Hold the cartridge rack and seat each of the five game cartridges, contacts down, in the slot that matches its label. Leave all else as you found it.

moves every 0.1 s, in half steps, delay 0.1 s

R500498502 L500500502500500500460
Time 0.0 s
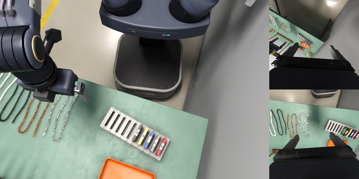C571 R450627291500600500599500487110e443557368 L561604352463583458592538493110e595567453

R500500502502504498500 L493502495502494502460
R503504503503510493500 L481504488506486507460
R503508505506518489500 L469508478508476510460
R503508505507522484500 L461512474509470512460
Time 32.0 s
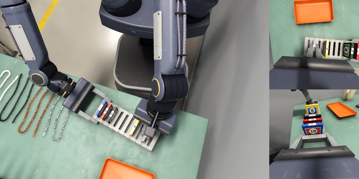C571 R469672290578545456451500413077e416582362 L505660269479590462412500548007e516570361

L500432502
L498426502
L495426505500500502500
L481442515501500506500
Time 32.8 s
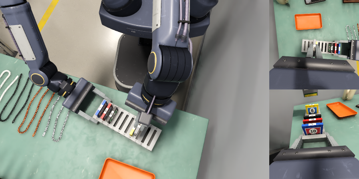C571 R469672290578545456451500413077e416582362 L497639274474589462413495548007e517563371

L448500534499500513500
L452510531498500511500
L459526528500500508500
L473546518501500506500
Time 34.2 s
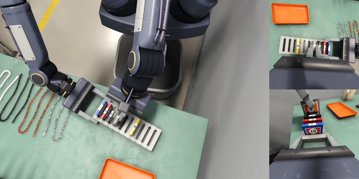C571 R469672290578545456451500413077e416582362 L483654282465586462413486548007e513566373

L504514501
L507512503e492508500
L507506505498500498500e484512510
L499506506497500484500
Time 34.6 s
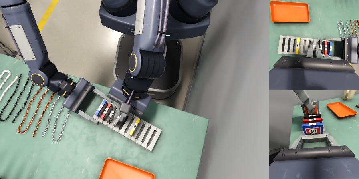C571 R469672290578545456451500413077e416582362 L484656282465586462413486548007e513567372

L491512504496500472500
L493508504497500476500
L498502502
hold
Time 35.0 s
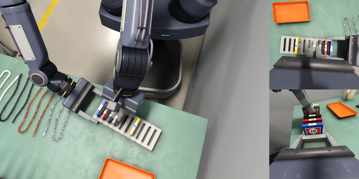C571 R469672290578545457451500413077e416582362 L482658282478589460412500548007e504574377

hold
L500512500502500500500
L500524498504500499500
L500524498504500499500
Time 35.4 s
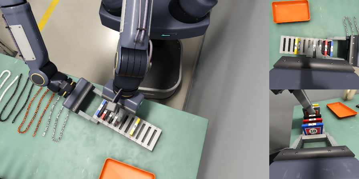C571 R469672290578545456451500413077e416582362 L482660282479590461412500548007e503576376

L500516500502500500510
L500508502500500500506
hold
hold
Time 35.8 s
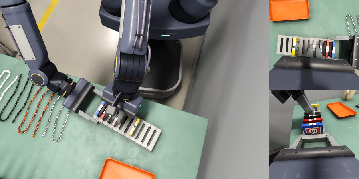C571 R469672290578545456451500413077e416582362 L482663282479590462412500548017e503577375

L502498502
hold
hold
hold
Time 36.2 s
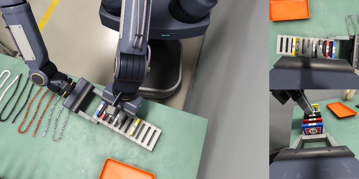C571 R469672290578545456451500413077e416582362 L482663282479590462412500548013e503577375

hold
hold
L502472502
L506444499
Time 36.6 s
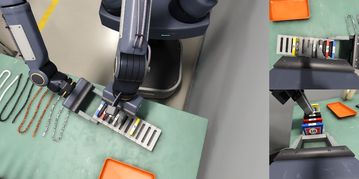C571 R469672290578545456451500413077e416582362 L482662282479590462412500548013e503577375

L528436488
L552450474
L568480464
L566510463
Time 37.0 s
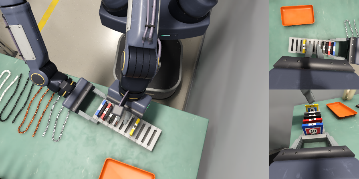C571 R469672290578545456451500413077e416582362 L491651277479590462413500548013e508572373

L544528476
L517532494
L503530503e499508488
L500528502e499508488
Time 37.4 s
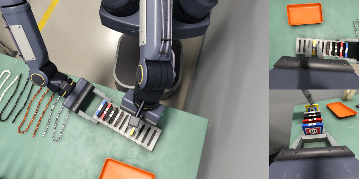C571 R469672290578545456451500413077e416582362 L496658274479590462413500548013e510573368

L502526502e497508488
L502522502e496510491
L502512502e498506492
hold
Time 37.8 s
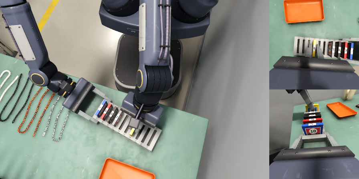C571 R469672290578545456451500413077e416582362 L496662274479590462412500548013e509574366

hold
L502500502500500500487
hold
hold
hold
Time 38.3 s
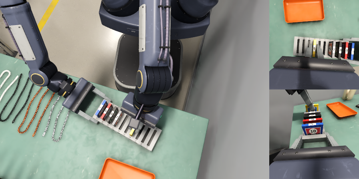C571 R469672290578545456451500413077e416582362 L496663274479590462412500548013e509574366

hold
hold
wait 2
L500482502
L500464502
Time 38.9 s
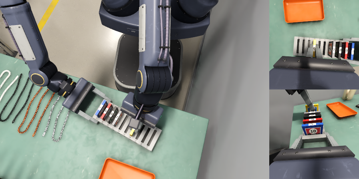C571 R469672290578545456451500413077e416582362 L496662274479590462412500548007e509574366

L502448502
L501442504
L487452513500500508500
L472468521500500516500
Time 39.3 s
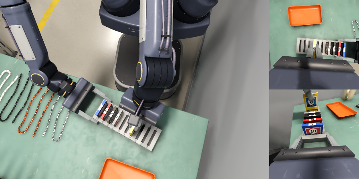C571 R469672290578545456451500413077e416582362 L495652274478590462412499548007e510571369

L466490524501500522500
L470510523500500520500
L481520515499498513500
L492520508499500506500
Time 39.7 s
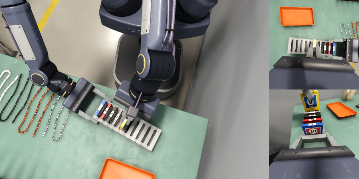C571 R469672290578545456451500413077e416582362 L489651278466586462413487548007e513567371

L499512504
hold
L502498502
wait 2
L502508502
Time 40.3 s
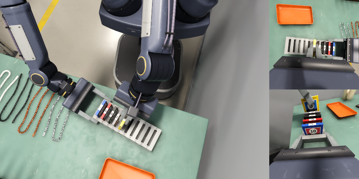C571 R469672290578545456451500413077e416582362 L488654279465586462414486548007e514567371

L502514502
L505512503
L507506505497500497500
L499506504496500482500
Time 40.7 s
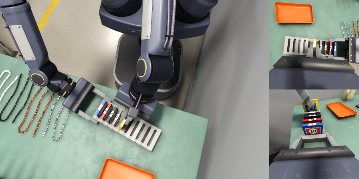C571 R469672290578545456451500413077e416582362 L488656279465586462414487548007e513568370

L491510504496500472500
L491510504497500478500
hold
L504498501500500498500
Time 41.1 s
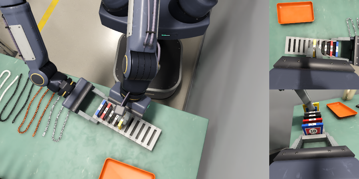C571 R469672290578545457451500413077e416582362 L487658279478589460413500548007e506574374

hold
hold
L500512500502500500500
L498524498506500499500
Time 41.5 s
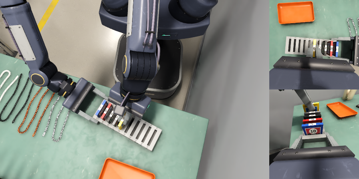C571 R469672290578545457451500413077e416582362 L487658279478589460413500549007e505574375

L498524500
L502516502502500500510
L502508502500500500505
hold
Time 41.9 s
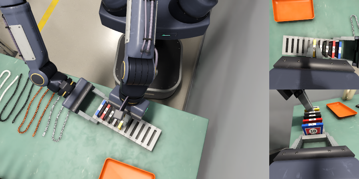C571 R469672290578545456451500413077e416582362 L486663279479590462413500549007e504576372

hold
hold
L502498502
hold
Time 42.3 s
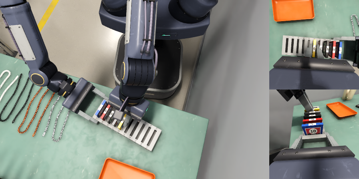C571 R469672290578545456451500413077e416582362 L486663279479590463413500549012e504577372

hold
hold
R502498502500500500520
hold
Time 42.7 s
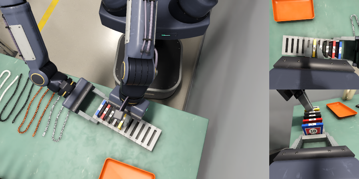C571 R469672290578545456451500413077e416582362 L486663279479590463413500549012e504577372

hold
hold
hold
hold
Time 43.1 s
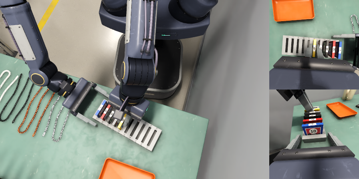C571 R469672290578545456451500413097e416582362 L486663279479590463413500548012e504577372

R490490508 L502486502e506492501
R468476521 L502462502
R452454531 L507434503498500500540
R446432533 L519418502500500500540
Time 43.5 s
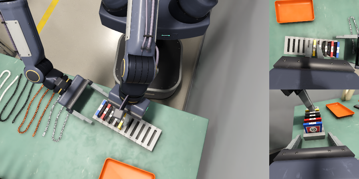C571 R463667294578545456451500413097e415577367 L487656279479590462413500548012e506574374

R455426528 L535414500500500500540
R470434521 L547416500500500500540
R486456511 L547428500500500500531
R497480505 L539448500
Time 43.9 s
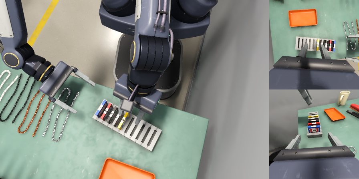C571 R455654298578545456451500413097e417568375 L495639279479590462412500548052e512566377

L525468501
hold
hold
hold
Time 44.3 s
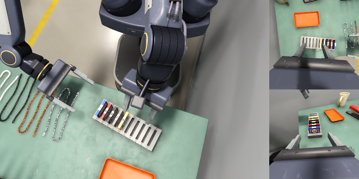C571 R455654298578545456451500413097e417568375 L498635279479590462413500549060e514564378

hold
hold
hold
hold
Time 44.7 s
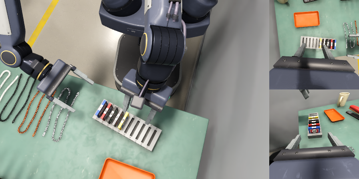C571 R455654298578545456451500413097e417568375 L498635279479590462413500548060e513564378

hold
hold
hold
hold
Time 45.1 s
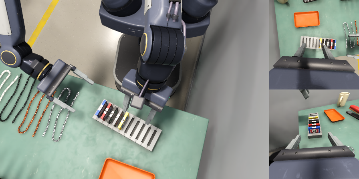C571 R455654298578545456451500413097e417568375 L498635279479590462413500548060e513564378

done
